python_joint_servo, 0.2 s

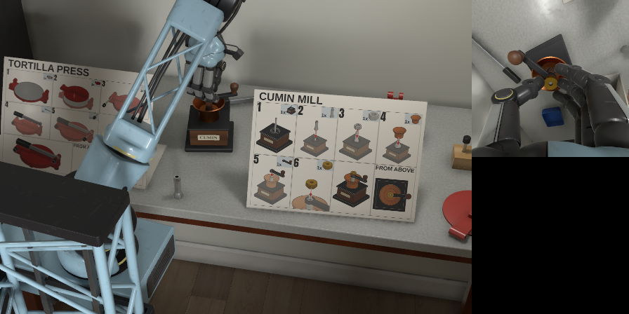R joints 37 36 50 105 -33 55 -142, 700 -1 168, 1 1 -100, -98 19 -1, 22, tips 0 -23 175, 30 16 176, 0 23 178, -30 16 176. Torso joints 527. Camera -782 -582 1237, 73 25 -63, 32 -95 0
arm.servo_j([0.654, 0.627, 0.880, 1.825, -0.578, 0.958, -2.477])
arm.gripper.move(0.022)
arm.move_thumb(0.000, -0.023, 0.175)
arm.move_index(0.030, 0.016, 0.176)
arm.move_middle(0.000, 0.023, 0.178)
arm.move_ring(-0.030, 0.016, 0.176)
torso.move(0.527)

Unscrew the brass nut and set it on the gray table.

arm.servo_j([0.651, 0.622, 0.872, 1.827, -0.572, 0.953, -2.449])
arm.gripper.move(0.020)
arm.move_thumb(0.000, -0.023, 0.174)
